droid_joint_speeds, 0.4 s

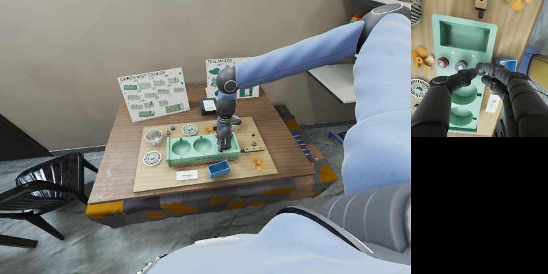R joints 102 49 -119 127 -70 -6 -10, 583 -259 936, 0 0 -100, -100 8 0, 9, tips 0 -16 177, 15 15 178, -15 15 178. Torso joints 782. Base. Head -18 50. Camera 130 -30 1593, 61 -19 -77, -30 -95 0

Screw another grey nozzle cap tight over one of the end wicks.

[0.03, -0.02, -0.05, 0.01, 0.04, 0.01, -1.79, 0.94, 0.000, 0.000, 0.000, 0.000, 0.000, 0.000, 0.000, 0.000, 0.000, 0.000, 0.000, 0.000, 0.000, 0.00, 0.00]
